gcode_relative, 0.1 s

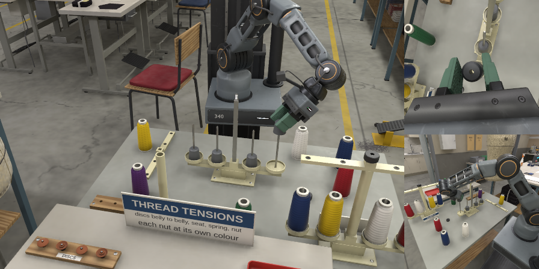R 527 154 1007, 20 -68 -71, -96 -28 0, 34. Camera 1496 58 1566, -84 -11 -53, -12 99 -2

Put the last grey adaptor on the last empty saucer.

G91 G1 X-0.1 Y0.1 Z-8.0 A0.0 B0.0 C0.0 S30.2
